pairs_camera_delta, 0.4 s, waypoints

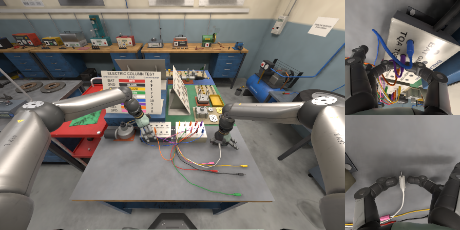R 318 203 780, 11 72 69, 98 3 -18, 17, tips 0 -18 129, 23 103 129, 0 17 131, -23 102 129. L -151 102 770, 28 67 69, -26 -63 73, 6, tips 0 12 128, 23 -78 145, 0 -11 130, -23 -77 145. Base. Head 0 44. Camera 691, 0 -72 -70

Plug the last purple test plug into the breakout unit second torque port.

R: position x=+0 y=+0 z=+1 rotation rx=-0.1 ry=+0.0 rz=-0.1 grip=+1 thumb thumb_x=+0 thumb_y=+0 thumb_z=+0 index index_x=+0 index_y=+0 index_z=+0 middle middle_x=+0 middle_y=+0 middle_z=+0 ring ring_x=+0 ring_y=+0 ring_z=+1 | L: position x=-1 y=-1 z=+1 rotation rx=-0.3 ry=+0.0 rz=+0.1 grip=-6 thumb thumb_x=+0 thumb_y=-17 thumb_z=-11 index index_x=+0 index_y=+0 index_z=+0 middle middle_x=+0 middle_y=+28 middle_z=-21 ring ring_x=+0 ring_y=+0 ring_z=+0 | base forward=+0 left=+0 turn_left=+0.0 | head pan=-0.1 tilt=+0.0
